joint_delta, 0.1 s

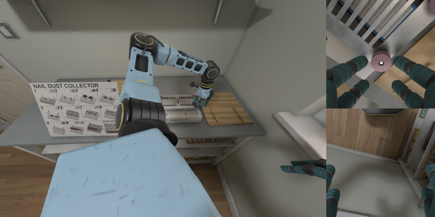R joints 108 22 -87 99 108 -97 -12, 411 -21 275, 0 0 -100, 0 100 0, 112, tips 19 -66 131, 19 66 131, -19 66 131, -19 -66 131. L joints -30 104 13 103 102 -68 -138, 424 429 102, 3 -8 -100, 90 45 0, 32, tips 19 24 131, 19 -24 131, -19 -23 131, -19 23 131. Torso joints 700. Base. Head 72 49. Camera 77 76 578, 20 63 -75, 95 -30 0

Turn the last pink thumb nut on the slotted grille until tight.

R499500499501499501500500 L524509469503479530883499t500500500i500500500m500500500r500500500 T501 B500500500
